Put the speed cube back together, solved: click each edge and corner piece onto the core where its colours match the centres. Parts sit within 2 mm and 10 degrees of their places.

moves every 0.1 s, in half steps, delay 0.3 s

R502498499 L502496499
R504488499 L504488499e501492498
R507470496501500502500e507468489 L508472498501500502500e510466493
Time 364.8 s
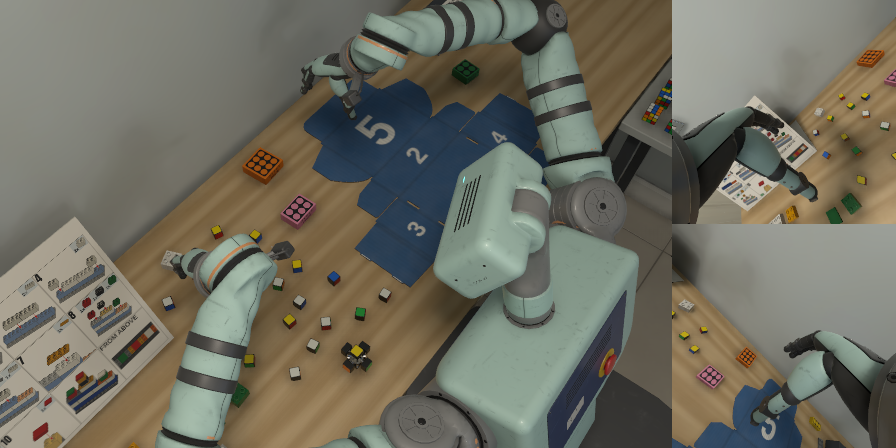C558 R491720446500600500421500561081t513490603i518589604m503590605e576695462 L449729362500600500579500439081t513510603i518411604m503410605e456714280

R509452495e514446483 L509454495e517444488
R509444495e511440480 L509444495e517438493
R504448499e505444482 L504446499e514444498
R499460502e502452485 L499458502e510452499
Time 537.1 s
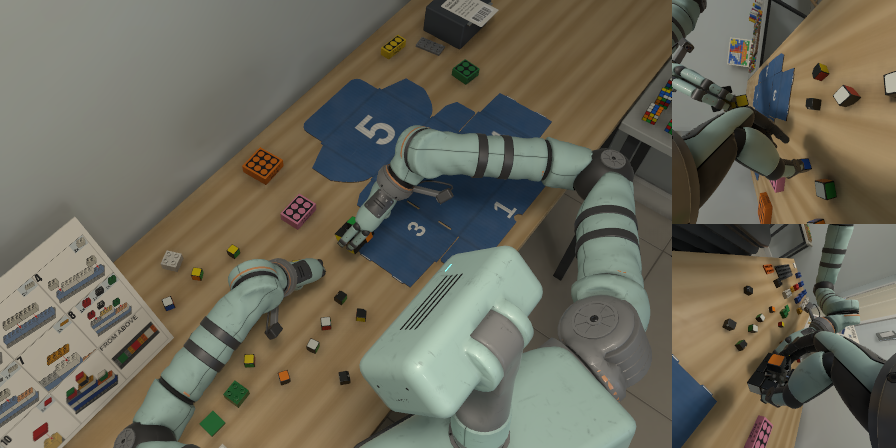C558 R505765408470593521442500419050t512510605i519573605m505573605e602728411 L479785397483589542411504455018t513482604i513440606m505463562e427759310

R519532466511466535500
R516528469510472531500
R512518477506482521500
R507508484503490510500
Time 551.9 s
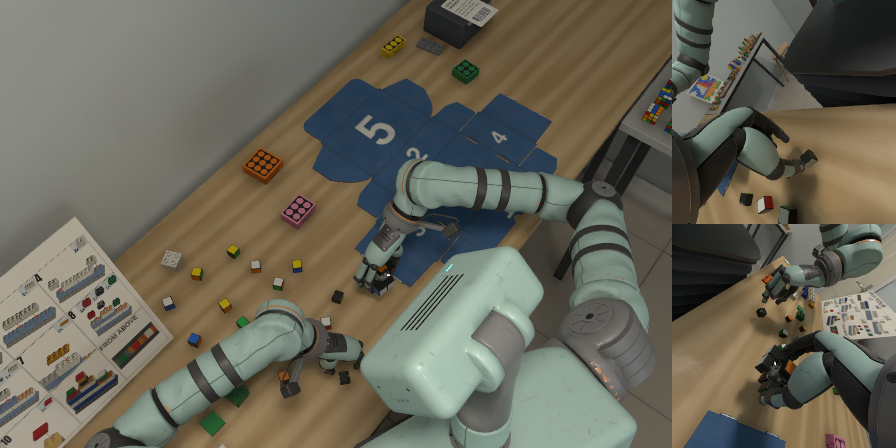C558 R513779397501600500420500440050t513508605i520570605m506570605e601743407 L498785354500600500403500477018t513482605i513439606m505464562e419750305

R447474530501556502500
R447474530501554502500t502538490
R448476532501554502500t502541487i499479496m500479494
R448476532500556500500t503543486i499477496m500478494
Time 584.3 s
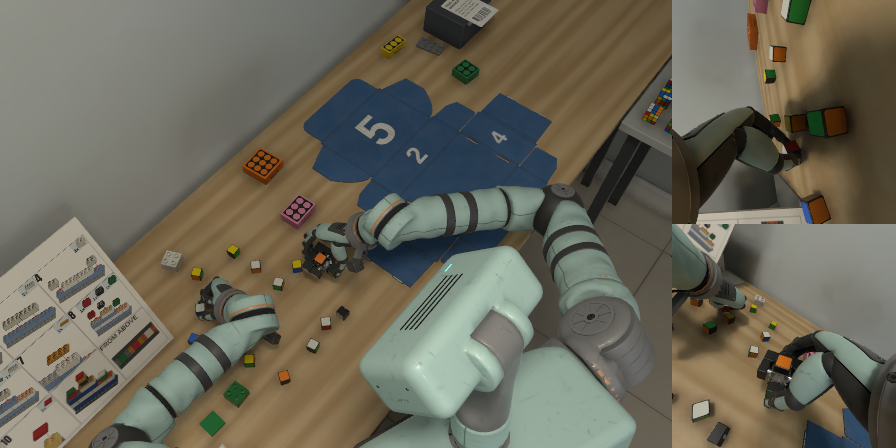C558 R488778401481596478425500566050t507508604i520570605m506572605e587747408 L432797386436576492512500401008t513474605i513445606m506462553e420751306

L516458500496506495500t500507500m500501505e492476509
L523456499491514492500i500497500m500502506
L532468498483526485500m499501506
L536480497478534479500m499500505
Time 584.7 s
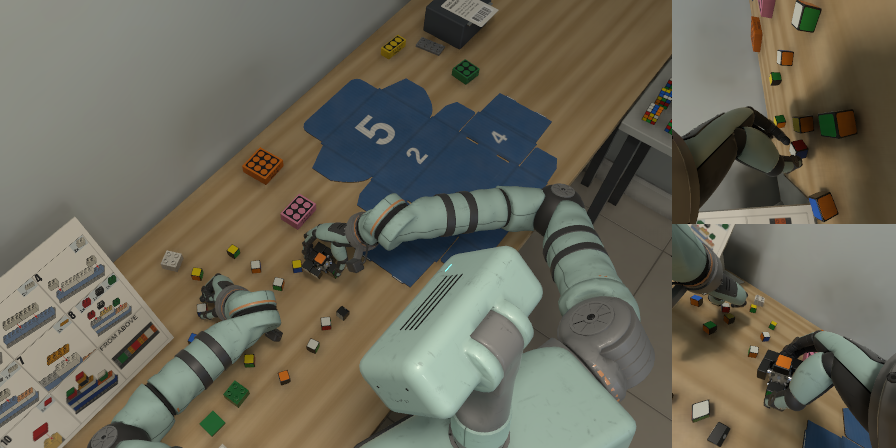C558 R488778401481596478425500566050t507509604i520570605m506572605e587747408 L434793386437577492512499401014t513478605i513441606m506463554e420751307

L537488495474538475500
L539490497473540473500
L539490497474540475500
L542490497474542477500
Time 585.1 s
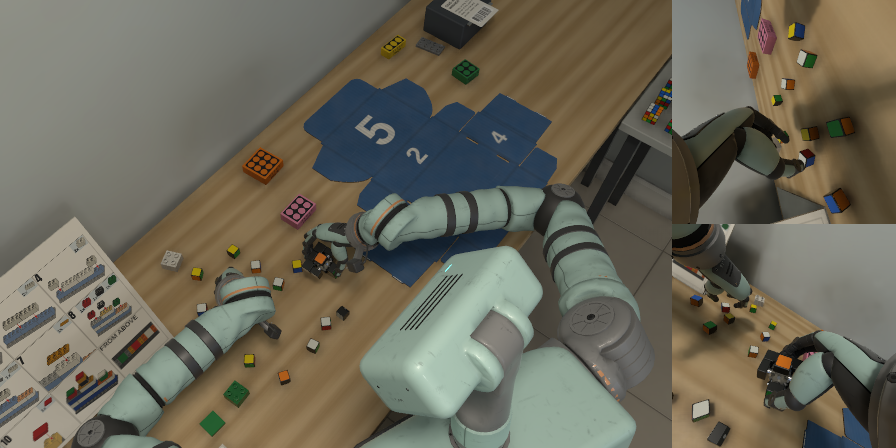C558 R488778401480596478425500566050t507509604i520570605m506572605e587747408 L441787386445583494490485402018t513482605i513440606m505464561e417744308

L544492497476546483500
L547494498480548488500
L550494495480548491500
L550492495482550494500
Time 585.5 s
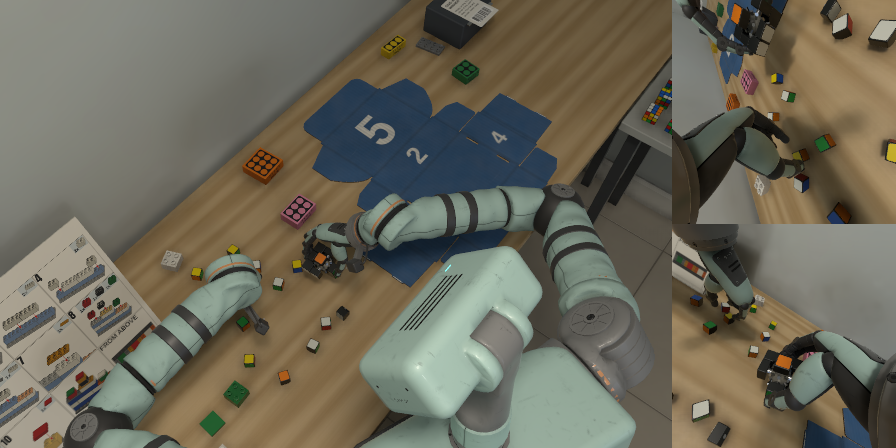C558 R488778401481596478425500566050t507509604i520570605m506572605e587747408 L450786386457590491456471415018t513482605i513440606m505464562e416739309

L550494495485552494500
L550496495488552494500
L549496494494552492500
L546496493499552493500
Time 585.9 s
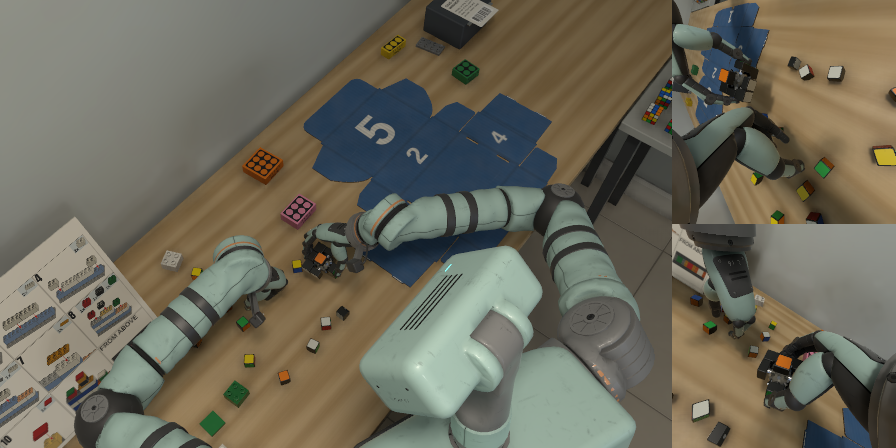C558 R488778401481596478425500566050t507509604i520570605m506572605e587747408 L461785385460591494426464443018t513482605i513440606m505464562e419737315

L545496492501552492500
L545496492502552490500
L543496493504552489500
L541498493506550485500
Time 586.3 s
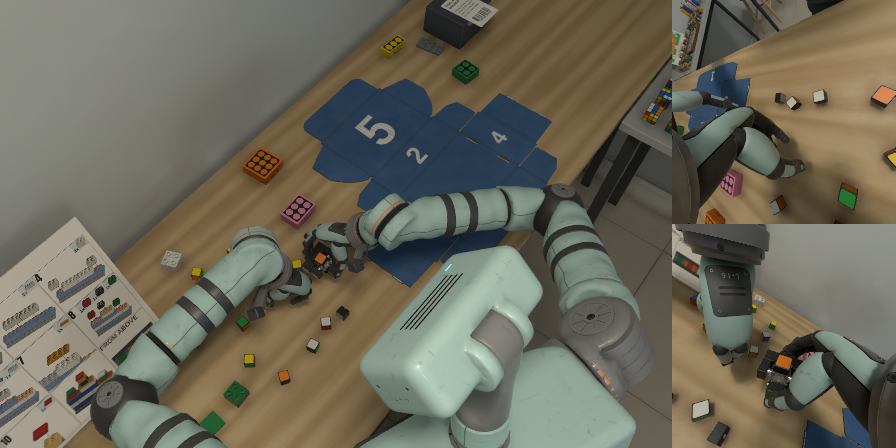C558 R488778401481596478425500566050t507509604i520570605m506572605e587747408 L472785384464593506408466479018t513482605i513440606m505464562e423739320

L539498494506548479500
L537498495505548475500
L535500495507548474500
L535500495507546474500
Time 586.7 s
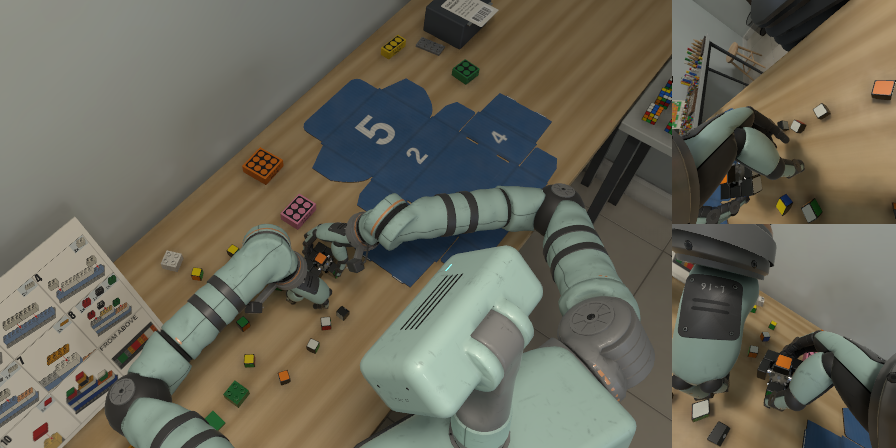C558 R488778401480596478425500566050t507509604i520570605m506572605e587747408 L482785384480596521404476516018t513482605i513440606m505464562e426743323

L533500496505542475500
L530498496505538478500
L523498497504526486500
L516498497501512494500
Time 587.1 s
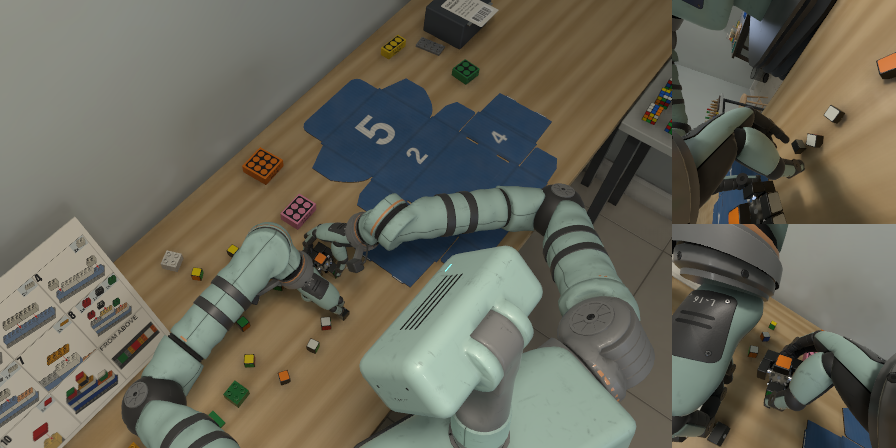C558 R488778401481596478425500566050t507509604i520570605m506572605e587747408 L490786383508596527413493548018t513482605i513440606m505464562e430749324

L510498497
L507498496
hold
hold
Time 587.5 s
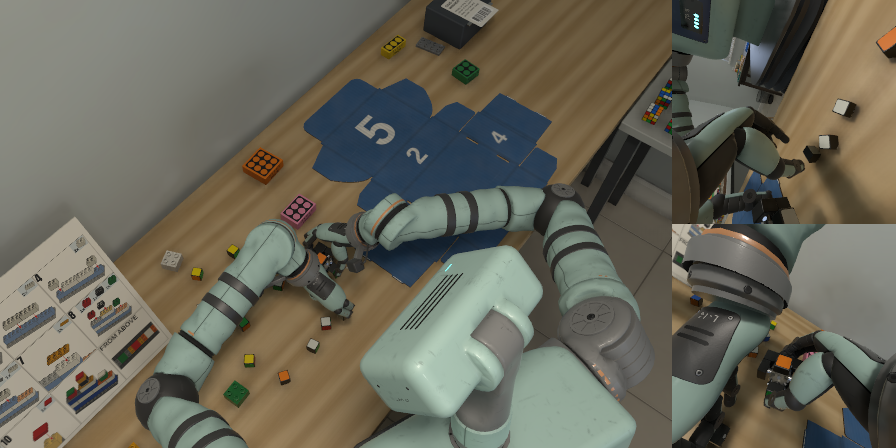C558 R488778401480596478425500566050t507509604i520570605m506572605e587747408 L495786383521594526422500562018t513482605i513440606m505464562e434752326

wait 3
R500494497
hold
R499496498
hold
hold
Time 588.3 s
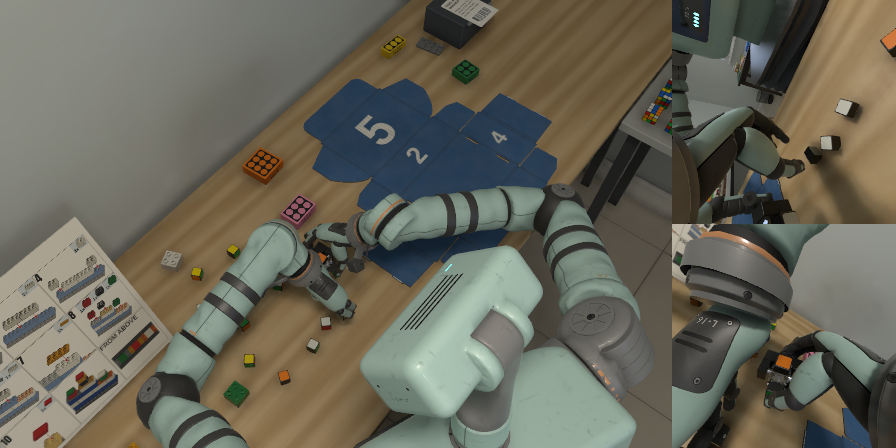C558 R488778401480596478425500566050t507509604i520570605m506572605e587747408 L496786383521594526421500562018t513482605i513440606m505464562e434752326

R504494512495490497500 L501510502
R507490531487480493500 L503526503502498499500
R510490551481468492500t506541487 L503536503
R514496568477456493500 L503538503t500496500i500504500
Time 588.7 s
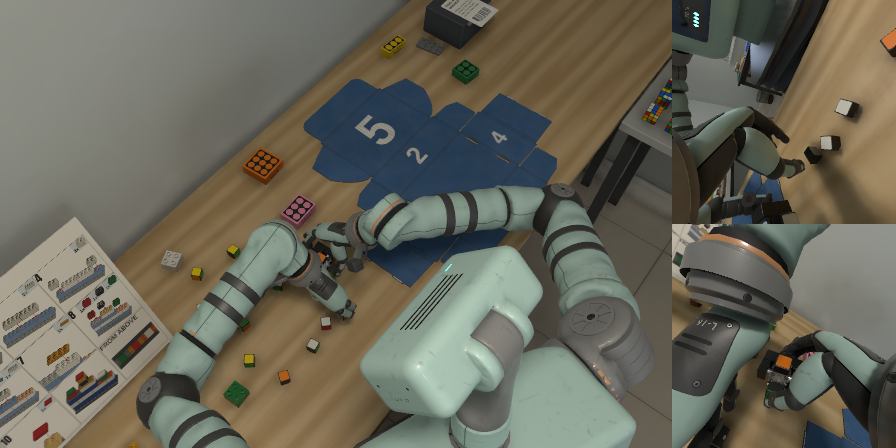C558 R488778401480596478425500566050t507509604i520570605m506572605e587747408 L496786383521594526421500562018t513482605i513440606m505464562e434752326

R516508577479450499500 L504530502t500494500i500506500
R516524577484450508500t507542487i498479496m499479495 L503518500t500494500i500506500
R516538570488452517500 Lt499494500i500506500
R515548563489456522500t505533493i499484498m499484497 L500500497t499495500i500506500
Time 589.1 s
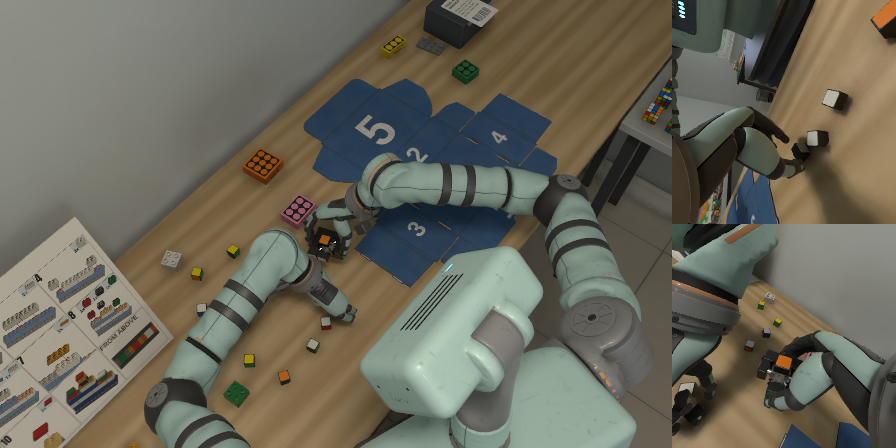C558 R491777411494592462412513546050t506509604i520570605m506572605e587742410 L497794384521594527421500561017t513482605i513440606m505464562e437757326

R512548547493468516500t501512499i500495500m500494499 Lt499495500i500507500
R510540528495478509500t500499500i500501500m500501500 L500494497500498500500t500497499i500504499
R504526512t500499500i499502500 L497482497500494500500t501493497i501508497m500500499
R501512502t500499500i499502500m500502500 L495468497501488502500t502488496i502511496m500500497
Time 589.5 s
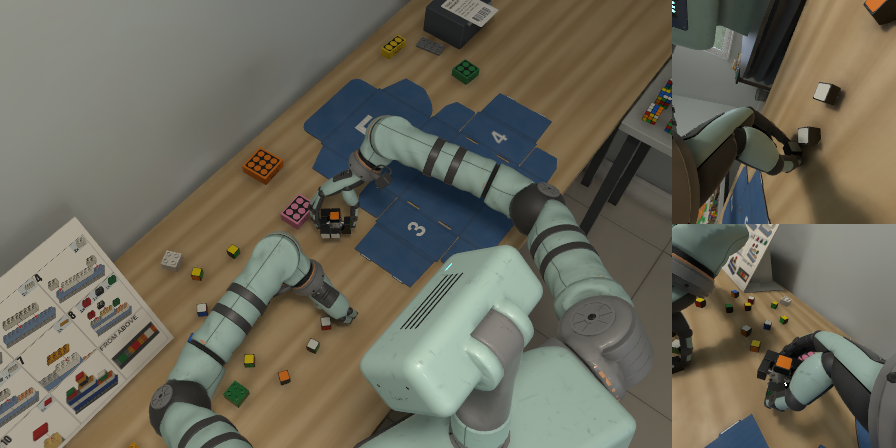C558 R494785427500587450401506510050t506509604i520570605m506572605e578747407 L497796385521594527421500561008t513475605i513447606m505464562e437758325

R503502497502498499500t501499500i500502500m500502500 L491446495500474500500i502511496e479488486
R503492497t502495499i500505500m500506500 L487426493500462500500
R500468497502502499500t504490500i500510500m499510500 L482414491500452500500m500500497
R500448497503506497500t505491500i500510500m499510500 L481414492500446500500
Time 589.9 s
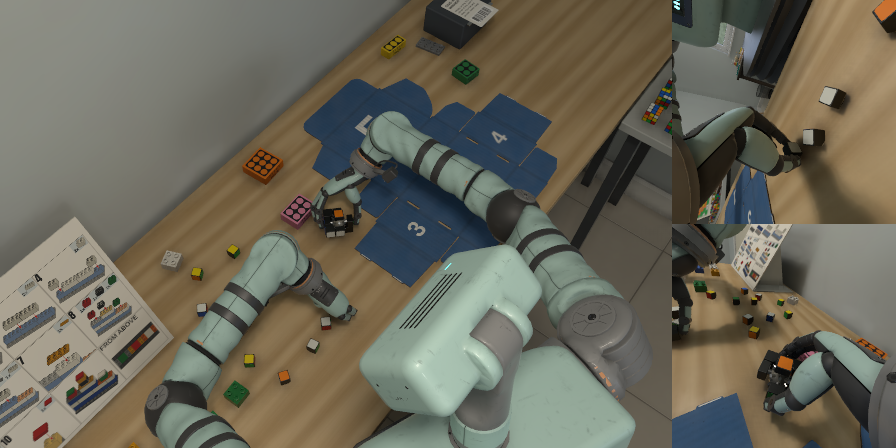C558 R495792432501585447400501500055t505506604i520572605m507574605e570748406 L496793385519594528418500557006t512475604i513449606m505464561e436757325

R502440496506518495500t504495501i500506500m499505500 L479426494500446500500
R503444495509530492500t503499501i500500499m499500500 L479440494499444498500m500500497
R505462496512542490500i500498500m500497500 L482456494499444498500
R503482495516550487500m500497500 L482470494500444500500
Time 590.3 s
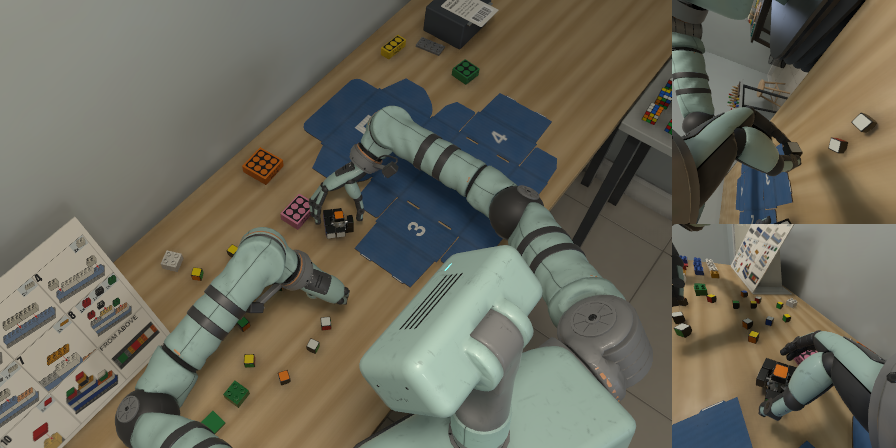C558 R495786432502586448400502501072t509498604i520581606m506583605e571746407 L492776383508594534403499525006t513475605i513449605m505463558e427750319

R502492496518550488500t501501500 L481486495500444500500m500500498e485496479
R502494496517550486500 L478504495500444500500
R501496494516552487500 L479520494500444500500
R499496496517552486500e501484504 L481532495500444500500m500499499
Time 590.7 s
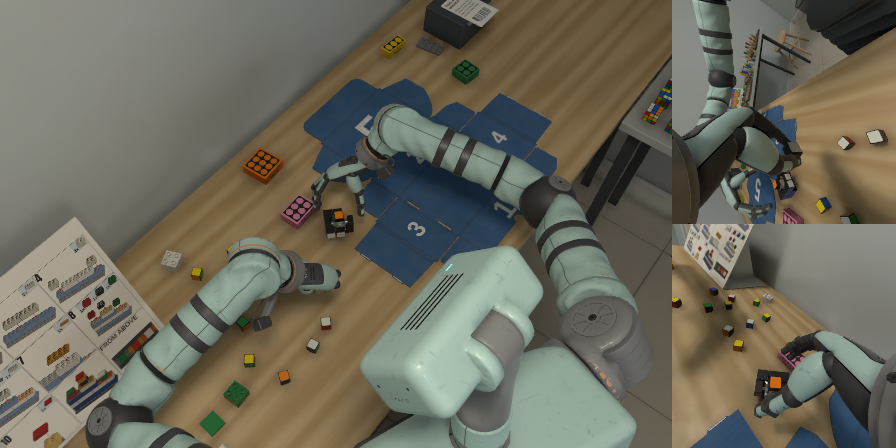C558 R495779431495590458405509531073t512497605i520582605m505582605e585742409 L487766382493594534402499482006t513475605i513449605m505463555e420743314

R499496496517552486500 L479548496500444500500
R500496497517552486500 L479564496500444500500e516554482
R500496497517552486500 L481576495500446500500
R499498496517552486500 L482580494500450500500
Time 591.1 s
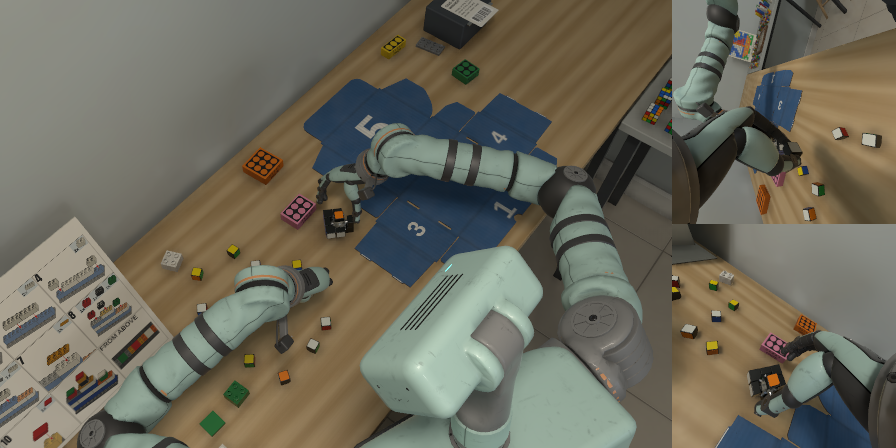C558 R495779431491596474426511566072t512497605i520581605m505581605e589738411 L482770382480594528418500442006t513475605i513449605m505463553e419745310

R499508496516552487500 L486570496501460502500
R498518494516548487500 L490556498501472502500t501491498i501508498
R499536496511536488500 L496538498500484500500t500497499i500503499
R500550497508522494500t500503500i500498500m500497500 L499522498500494500500t500501500i500499500
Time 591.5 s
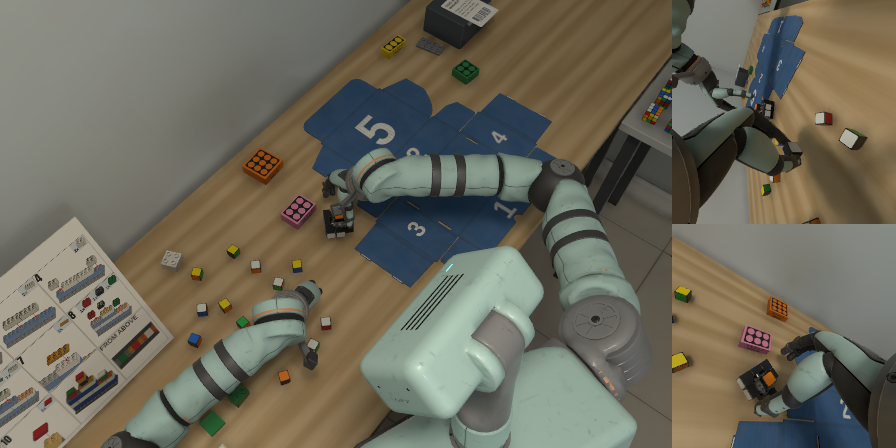C558 R495779432493599490459506591072t512497604i520581605m505581605e583734412 L477787381471594518448500414007t513475605i513449605m505462553e423757305

R500546497503512497500t500508500i500492500m500492500 Lt500502500i500499500
R502530499t500512500i500489500m500488500 L502500499t500502500i500498500
R503514497t500511500i500489500m500488500 Lt500502500i500498500
Rt500511500i500489500m500489500 Lt500505500i500494500m500500501
